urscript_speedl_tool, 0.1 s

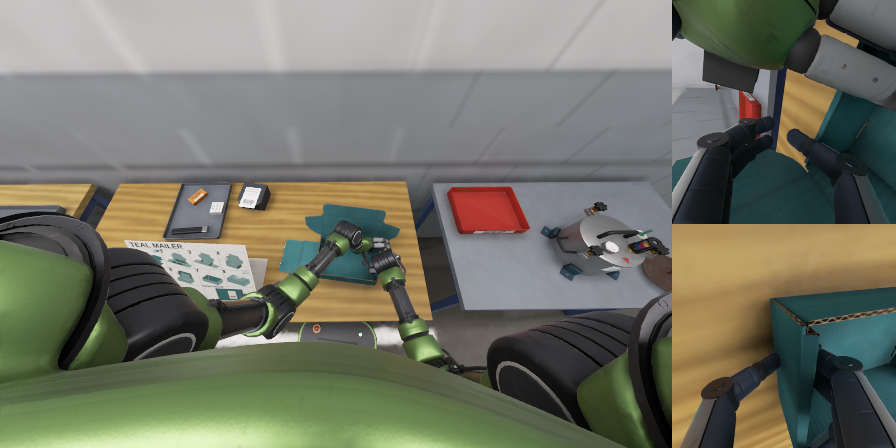R 170 947 272, -27 94 20, -96 -29 7, 4, tips 0 -11 144, 12 10 145, -12 11 144. L 197 875 344, 86 51 7, -51 86 -4, 13, tips 0 12 143, 12 -19 147, -12 -19 147. Base. Camera 983, 0 89 46, 100 0 0

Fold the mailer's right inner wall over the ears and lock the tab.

speedl(in_tool([0.000, 0.000, 0.000, 0.00, 0.00, 0.00]), a=5) # right
rq_move(254) # right
set_thumb([0.000, 0.000, 0.000]) # right
set_index([0.000, 0.000, 0.000]) # right
set_middle([0.000, 0.000, 0.000]) # right
speedl(in_tool([0.000, 0.000, 0.000, 0.00, 0.00, 0.00]), a=5) # left
rq_move(178) # left
set_thumb([0.000, 0.013, 0.001]) # left
set_index([0.000, 0.000, 0.000]) # left
set_middle([0.000, 0.000, 0.000]) # left
set_base([0.000, 0.000, 0.00])
